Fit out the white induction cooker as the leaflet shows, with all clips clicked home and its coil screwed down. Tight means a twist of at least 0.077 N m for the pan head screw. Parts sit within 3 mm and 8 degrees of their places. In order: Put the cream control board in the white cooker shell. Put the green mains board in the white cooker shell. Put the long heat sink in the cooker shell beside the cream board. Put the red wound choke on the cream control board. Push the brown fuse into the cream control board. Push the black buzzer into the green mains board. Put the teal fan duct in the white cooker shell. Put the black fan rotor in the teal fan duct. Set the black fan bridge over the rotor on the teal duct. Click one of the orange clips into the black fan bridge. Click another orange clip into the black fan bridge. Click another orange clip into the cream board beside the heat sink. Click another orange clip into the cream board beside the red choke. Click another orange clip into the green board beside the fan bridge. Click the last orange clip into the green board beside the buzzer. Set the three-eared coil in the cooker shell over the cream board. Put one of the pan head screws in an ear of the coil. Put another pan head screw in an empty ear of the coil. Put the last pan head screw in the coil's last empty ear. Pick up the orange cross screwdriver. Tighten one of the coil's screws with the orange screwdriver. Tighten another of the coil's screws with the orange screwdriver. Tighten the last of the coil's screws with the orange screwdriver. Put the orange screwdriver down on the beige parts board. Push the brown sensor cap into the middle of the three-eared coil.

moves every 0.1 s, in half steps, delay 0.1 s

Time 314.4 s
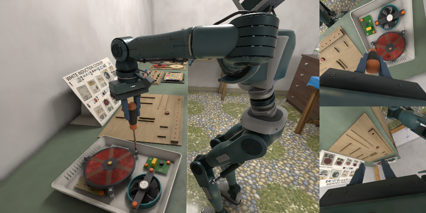C528 R544566523459570441582500443047e640531565 L477572367499600500428500431029e544510334

L502500502498382500500
L502500502500380500500
L500500502500382500500e501482508
L500500500500382500500
L500498502500382500500
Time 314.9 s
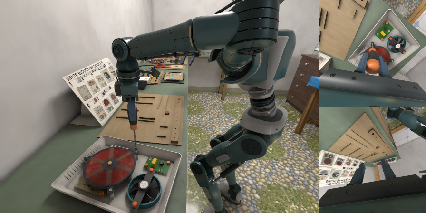C528 R544566523459570441582500443047e640531565 L477572368499600500527500404029e544504336

L500498502500384500500
L500500502500382500500e497478512
L500500502500388498500
L500500502500428500500
L500502500500472500500
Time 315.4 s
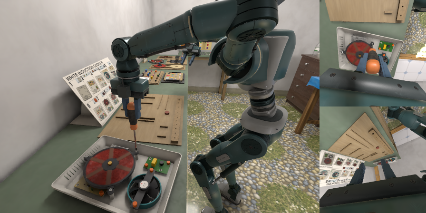C528 R544566522459570442582500443047e640531565 L477572368500600500596500472029e543498340

L500508500
L500516500
L500514500
hold
hold
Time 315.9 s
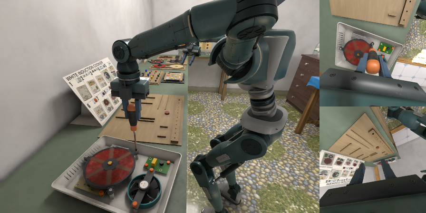C528 R544566523459570441582500443047e640531565 L477573368499600500597501477029e543497340

L500510498500548498500
L502508498500596500500
L502508498500618500500
L502508498500620500500e501532484
L500508498500620500500e499532486
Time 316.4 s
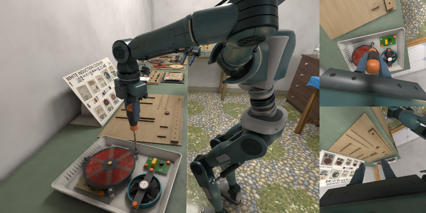C528 R544566523459570441582500443047e640531565 L477573368499600500564501423029e543500338

L500508496500620500500e499528488
L500508496500620500500e499524490
L498508496500620500500e497524492
L498508498498620500500e497522492
L498506498498622500500e497522492
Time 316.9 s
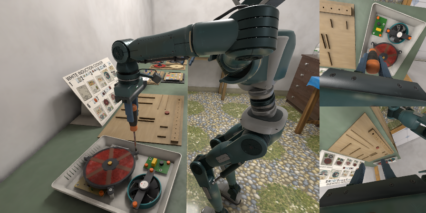C528 R544566523459570441582500443047e640531565 L477573367499600500463500407029e544507335

L498506498500622500500
L496506498500620500500
L496506498498620500500
L496506500498618502500
L498506500500620502500e499522494
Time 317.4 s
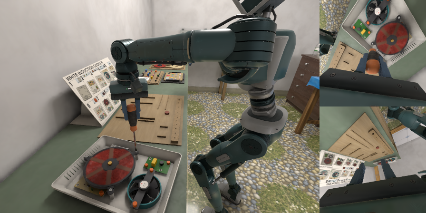C528 R544566523459570441582500443047e640531565 L477574367500600500401500489029e543511334

L498506500500620502500
L496506500500620500500
L496506502500620500500
L498506502500620502500
L500504502500620502500e500516496
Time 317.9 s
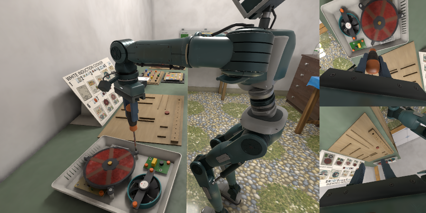C528 R544566523459570441582500443047e640531565 L476574368500600500443500582029e542515333

L500504502500620502500
L498504502500612500500
L498504500500574500500
hold
L500504500
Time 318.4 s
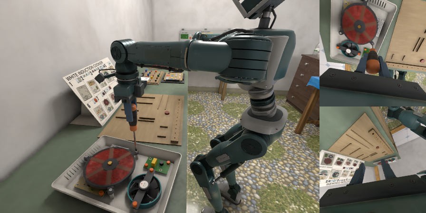C528 R544566523459570441582500443047e640531565 L477574368500600500524500597029e542518332

hold
hold
L498496500
L500488500
L500488500
L500494500500494502500
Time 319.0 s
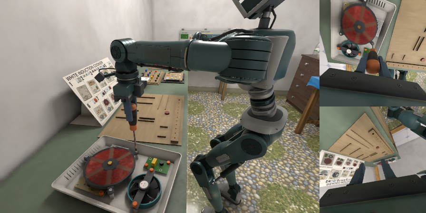C528 R544566522459570441582500443047e640531565 L476573368500600500524500597029e542518332

L498500498500454500500e500502500
L498500498500410500500
L500500498500386500500
L502500498500380500500
L502500498500382500500e502490502
